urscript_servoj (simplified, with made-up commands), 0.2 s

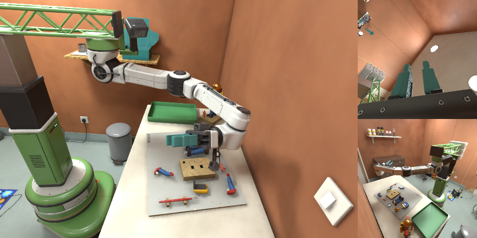R joints 20 90 91 47 -13 92 -60, 613 -531 373, -91 -35 21, 40 -78 49, 24. Torso joints 434. Base. Camera 568 -935 699, 12 84 -53, 99 -10 6
servoj([0.3457, 1.5714, 1.5883, 0.8232, -0.2203, 1.6123, -1.0470])
rq_move(191)
set_torso([0.434])
set_base([0.000, 0.000, 0.0000])

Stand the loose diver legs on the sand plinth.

servoj([0.3309, 1.5806, 1.6078, 0.8383, -0.1983, 1.6106, -1.0526])
set_base([0.000, 0.000, -0.0001])
